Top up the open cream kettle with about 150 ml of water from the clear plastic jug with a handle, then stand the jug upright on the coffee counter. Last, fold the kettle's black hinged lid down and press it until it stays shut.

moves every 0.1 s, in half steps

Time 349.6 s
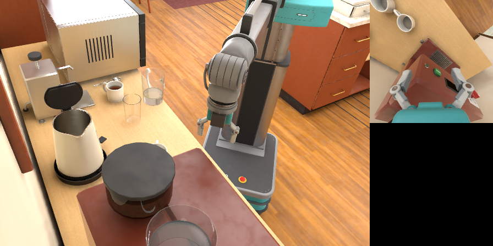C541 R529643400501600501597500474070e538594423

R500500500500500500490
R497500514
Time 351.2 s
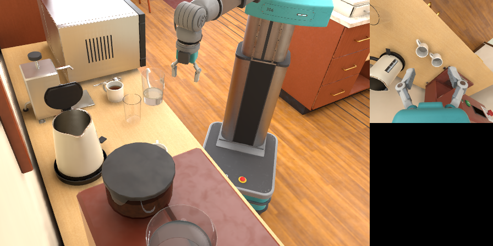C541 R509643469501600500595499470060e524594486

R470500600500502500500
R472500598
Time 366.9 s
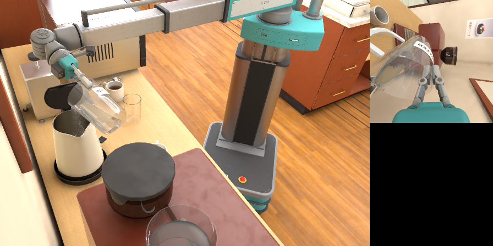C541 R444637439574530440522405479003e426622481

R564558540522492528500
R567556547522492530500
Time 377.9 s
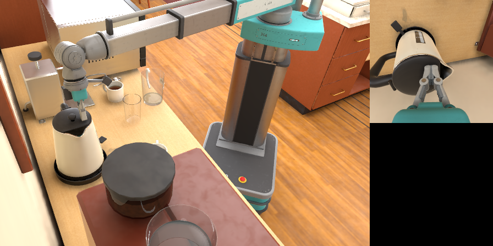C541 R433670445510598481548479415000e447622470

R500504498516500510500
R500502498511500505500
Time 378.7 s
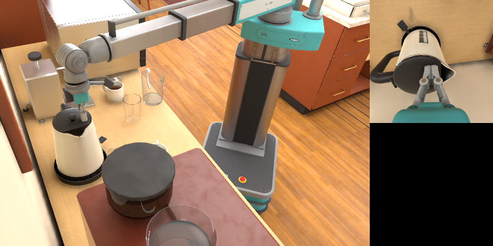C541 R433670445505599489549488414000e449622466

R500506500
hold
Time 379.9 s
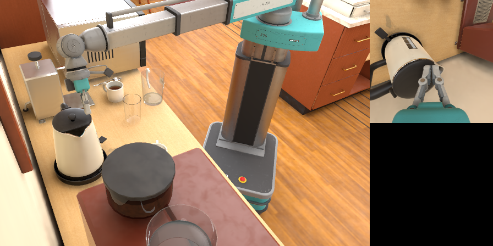C541 R438665449525586456542449425005e445623483

R577478547480500489540
R584486551487500493540
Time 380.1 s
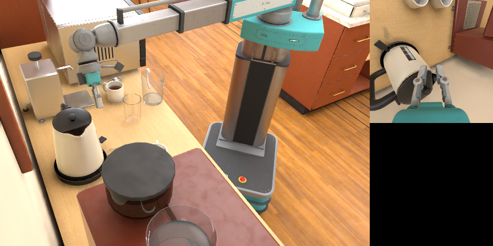C541 R447663454528582450540443429021e451623490

R588492552493500496540
R585494549495500497540
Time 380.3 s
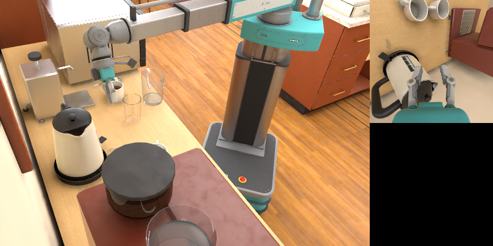C541 R456662460528581448540441430038e460623497

R568496541497500497536
R547498528
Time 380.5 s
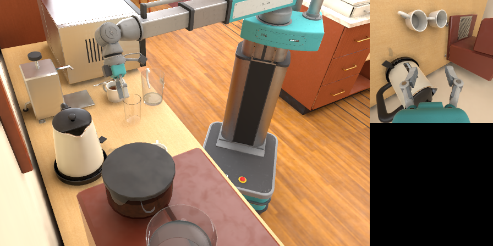C541 R463661464529580447539440431056e468623503

R523500514
hold
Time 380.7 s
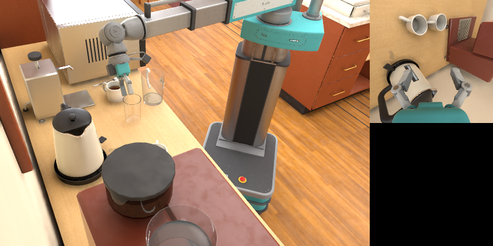C541 R465661465529580447539440431070e471623504

hold
hold
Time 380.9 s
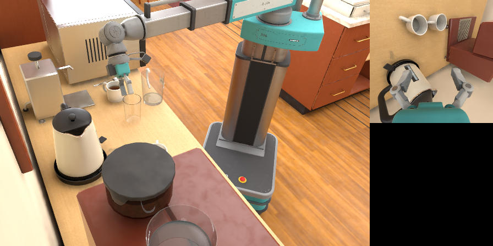C541 R465661465529580447539440431070e471623504

hold
hold
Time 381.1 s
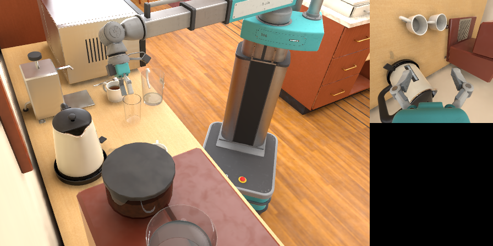C541 R465661465529580447539440431070e471623504

hold
hold
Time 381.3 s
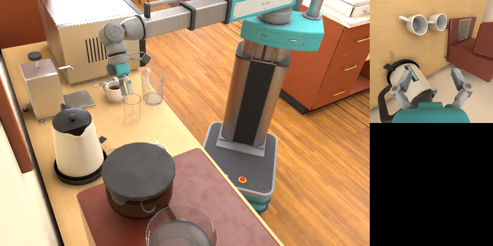C541 R465661465529580447539440431070e471623504

hold
hold
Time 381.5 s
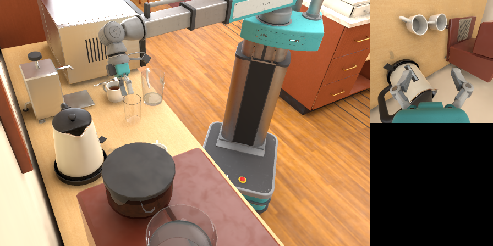C541 R465661465529580447539440431070e471623504

hold
hold
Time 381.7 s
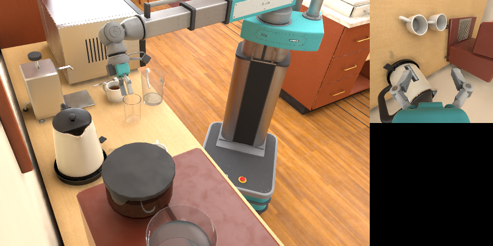C541 R465661465529580447539440431070e471623504

hold
hold
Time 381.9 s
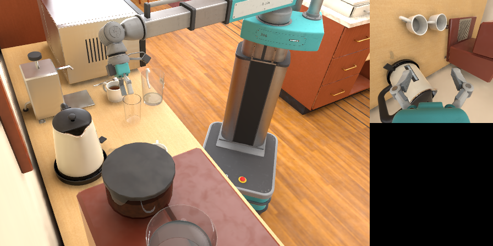C541 R465661465529580447539440431070e471623504

hold
hold
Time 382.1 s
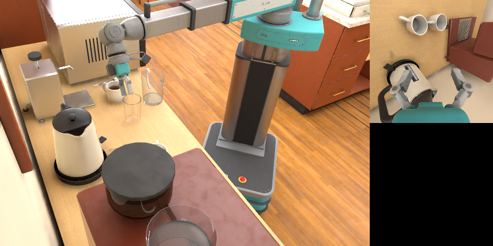C541 R465661465529580447539440431070e471623504

done
